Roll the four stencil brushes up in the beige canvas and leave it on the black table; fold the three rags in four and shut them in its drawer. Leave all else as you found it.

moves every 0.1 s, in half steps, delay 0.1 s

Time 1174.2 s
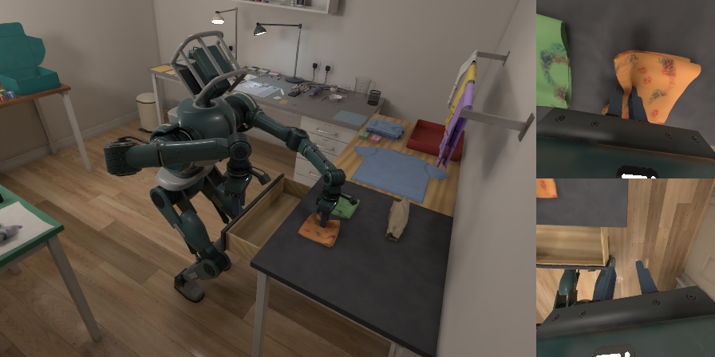C534 R489654437500600500474500403035e415606427 L570704479498600495449495414010e543649551

L497510498502500501495
L497508500502500501495
L497508500500500500495
hold
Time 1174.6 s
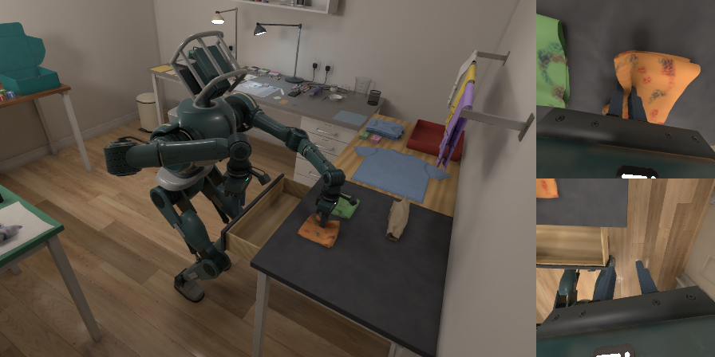C534 R489654437500600500474500403035e415606427 L570704479498600495449495414010e543649551

hold
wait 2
L497496498
L493482493500500503500
L491466486499498504500
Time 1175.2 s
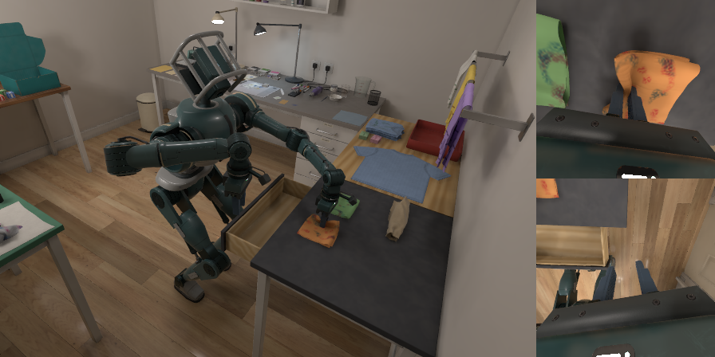C534 R489654437500600500474500403035e415606427 L570703479498600495449495414009e542648551

L490454483498498503500
L487450481496500502500
L485452479496500502500
L482454480498500503500
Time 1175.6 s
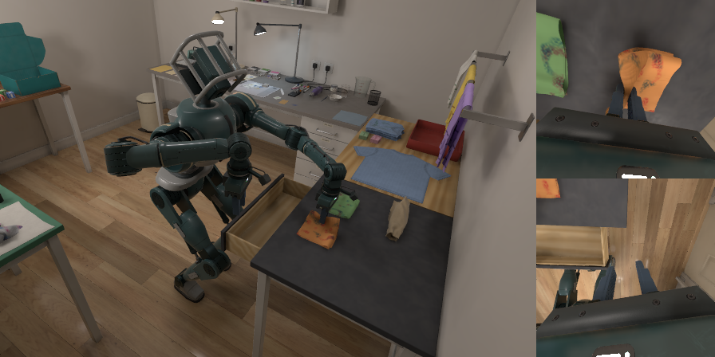C534 R489654437500600500474500403035e415606427 L567692474495600492450491414009e540643547

L479456478498500503500
L478458476496500502500
L475460477496500502500
L471462479496500502500
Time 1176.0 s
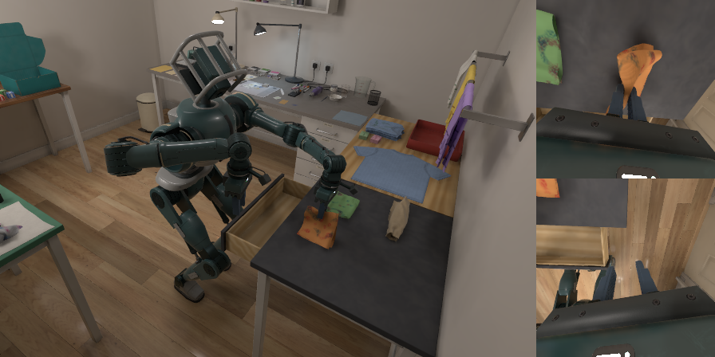C534 R489654437500600500474500403035e415606427 L562683469493599490450488414009e537638543

L464466479496500502500
L460470484
L455474490499500502500
L451478497
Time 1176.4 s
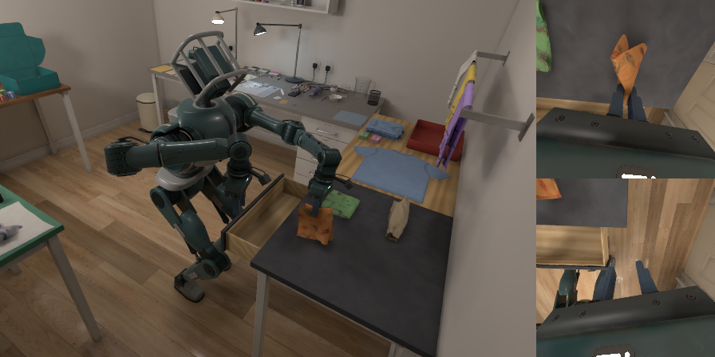C534 R489654437500600500474500403035e415606427 L553676465492599488450486414009e536636542

L450484501497500500500e515498513
L450486504
L449488505498500503500
L448492504
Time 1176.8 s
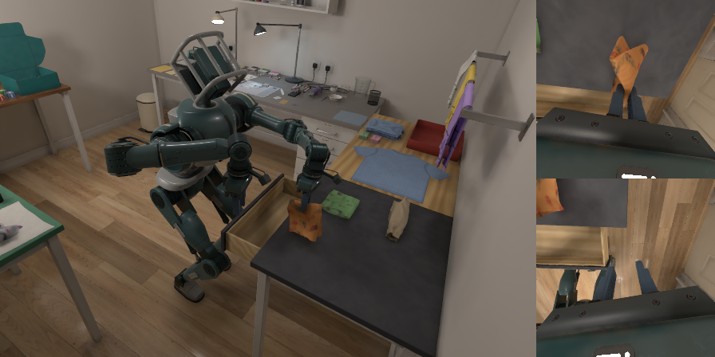C534 R489654437500600500474500403035e415606427 L543673466492599487450484415009e539637546

L448494504499500502500
L447498506
L448502507499500502500
L450506508498500503500
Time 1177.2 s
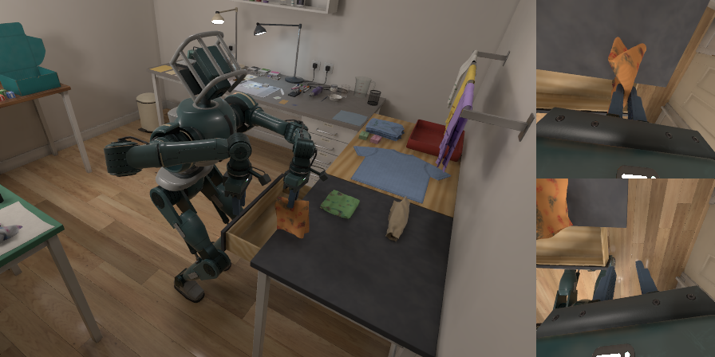C534 R489654437500600500474500403035e415606427 L532672467491599486451483415009e540639546

L449506510
L449508510
L449510510499500502500
L450514511
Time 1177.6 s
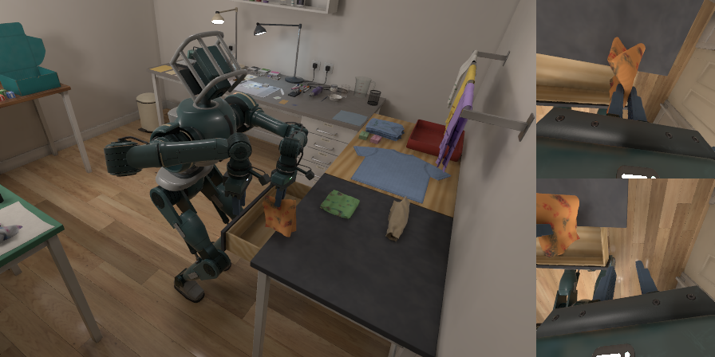C534 R489654437500600500474500403035e415606427 L520673469490598484451481415009e540643547

L452516512497500500500e502514504
L453522511496502502500e502516504
L457526508e499520502
L463536508498500503500e499522502
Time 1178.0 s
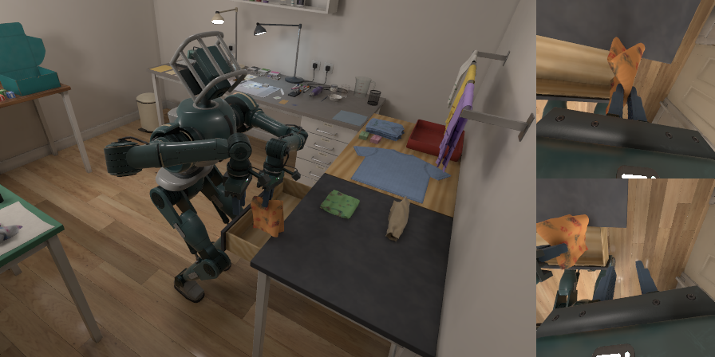C534 R489654437500600500474500403035e415606427 L509678471489598482451479416009e540646548

L470542508e501528508
L478542506498500503500
L483538503
L489530502497500500500
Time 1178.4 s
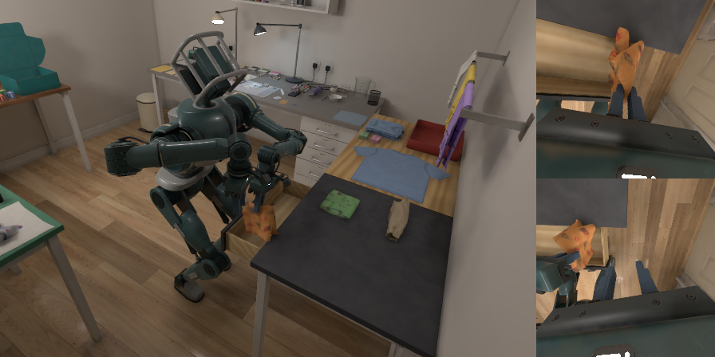C534 R489654437500600500474500403035e415606427 L503686472487597481451477416009e540652549

L493522503
L496512502
hold
hold
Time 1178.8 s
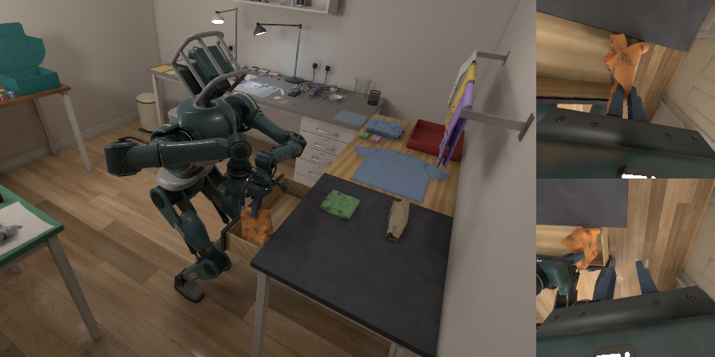C534 R489654437500600500474500403035e415606427 L502690473487597480451476416009e540654550

hold
hold
hold
hold
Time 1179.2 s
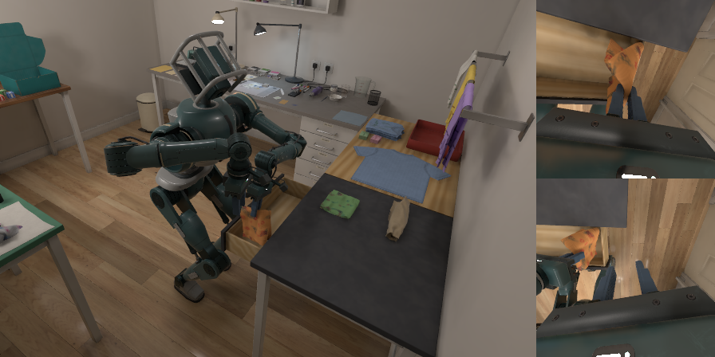C534 R489654437500600500474500403035e415606427 L502690473487597480451476416009e540654550

hold
hold
hold
hold
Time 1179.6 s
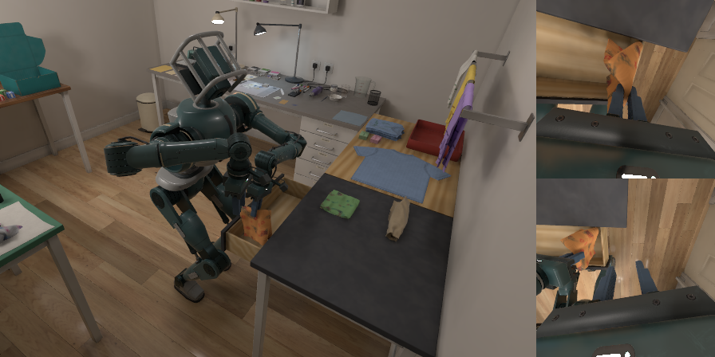C534 R489654437500600500474500403035e415606427 L502690473487597480451476416009e540654550

hold
hold
hold
hold
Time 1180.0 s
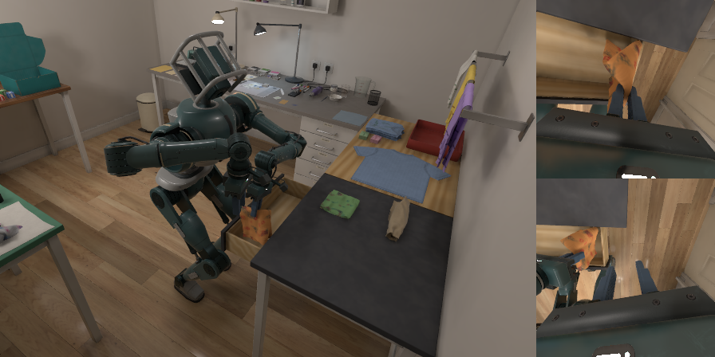C534 R489654437500600500474500403035e415606427 L502690473487597480451476416009e540654550

hold
hold
hold
hold
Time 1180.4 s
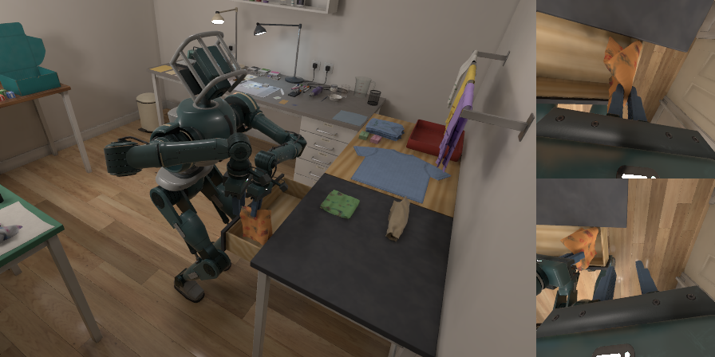C534 R489654437500600500474500403035e415606427 L502690473487597480451476416009e540654550

hold
hold
hold
hold
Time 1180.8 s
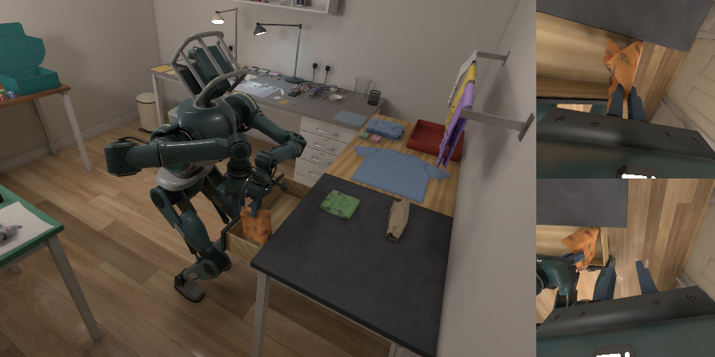C534 R489654437500600500474500403035e415606427 L502690473487597480451476416009e540654550

hold
hold
hold
L501506506
L503514510
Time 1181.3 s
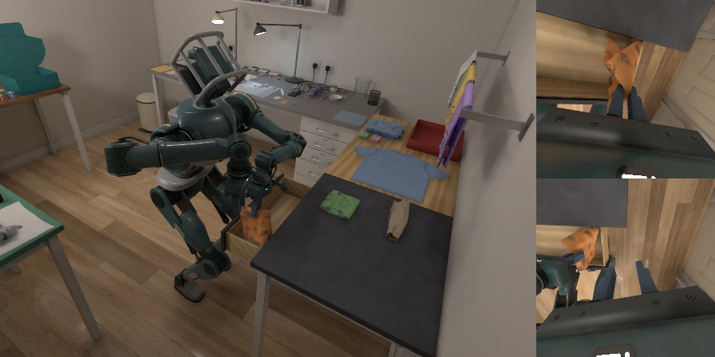C534 R489654437500600500474500403035e415606427 L502691473487597480451476416009e541655550

L502522511
L502526511
L500528507498500499500
L499528502497500500500
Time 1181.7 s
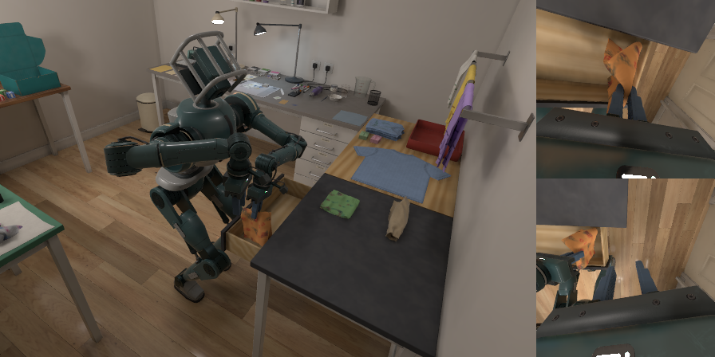C534 R489654437500600500474500403035e415606427 L503697475488597479451476416009e542658553

L497530500496500502500
L498532499495500504500
L498530499495500504500
L500530500495500504500
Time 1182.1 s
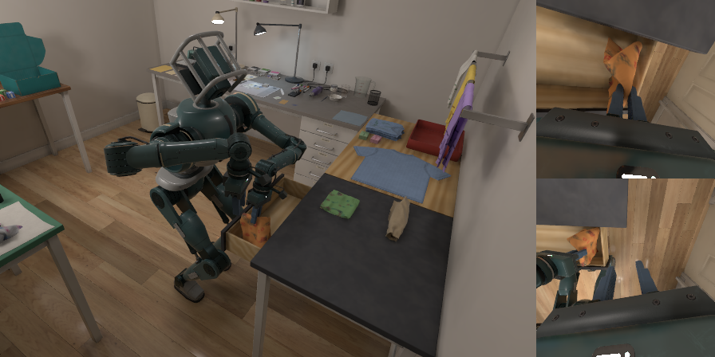C534 R489654437500600500474500403035e415606427 L502703475486596476452472417009e542663555

L504528505494500501500
L506524512494500501500
L510520517495500504500
L512520518
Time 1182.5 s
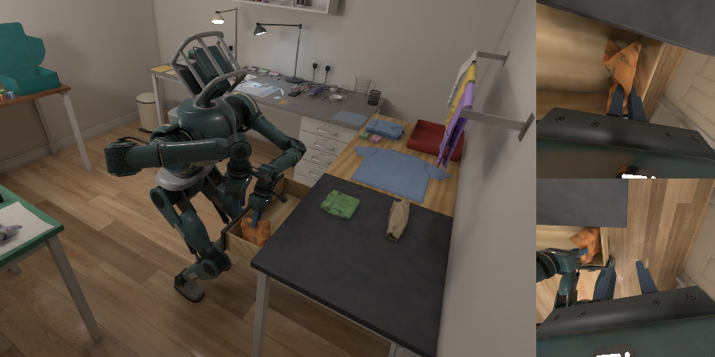C534 R489654437500600500474500403035e415606427 L503708477484595472452468418009e543667560

L513520519499500502500
L512520521
L512518521
L514518522
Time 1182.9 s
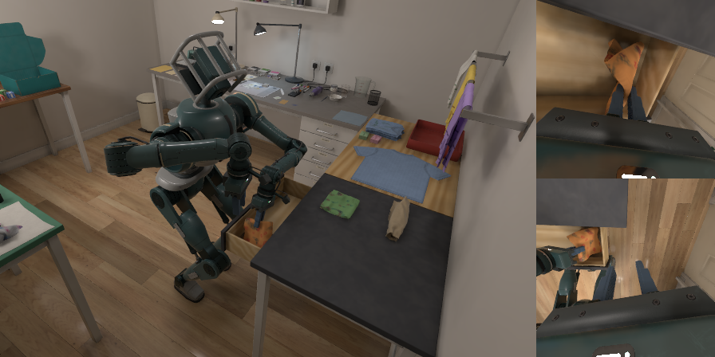C534 R489654437500600500474500403035e415606427 L506713482483594472453467418009e545670566

L514518522501500498500e509500521
L514518522504500498500
L514518522
L512518524503500500500
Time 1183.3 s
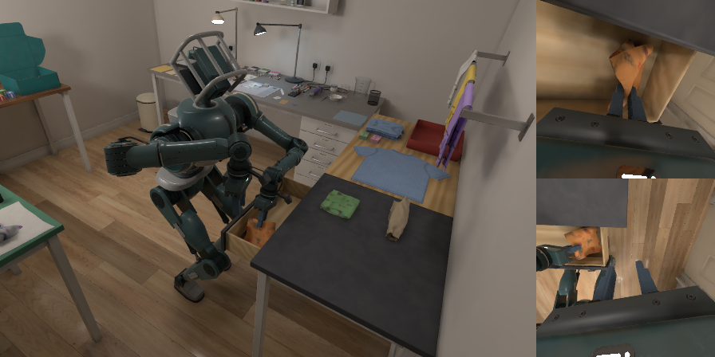C534 R489654437500600500474500403035e415606427 L509717487484595473452469418009e546670570

L512518524505500496500
L514520522508500496500
L515520523509500494500
L515520523509500494500
